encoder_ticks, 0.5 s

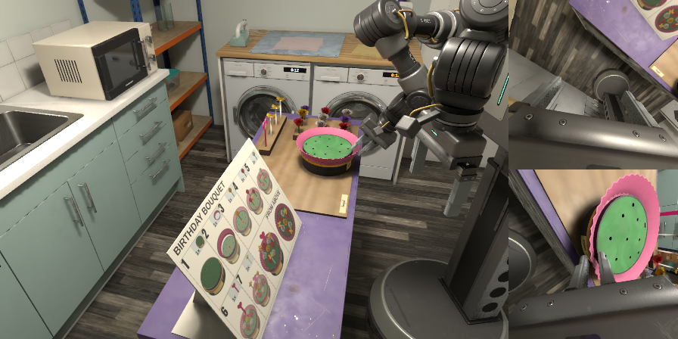R joints 109 -21 -134 135 -76 -20 3, 400 -134 89, 49 -29 -82, 70 -43 57, 18. L joints -33 139 39 101 -75 38 136, 487 405 348, 0 0 -100, 0 -100 0, 110. Torso joints 802. Camera 831 872 739, -7 -82 -57, -99 11 -4
3288,1812,528,3583,1183,1824,2085,18,1673,3634,2488,3197,1193,2475,3598,110,802

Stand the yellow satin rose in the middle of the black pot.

3371,1964,568,3669,1216,1832,1971,51,1669,3639,2489,3194,1194,2476,3600,110,803
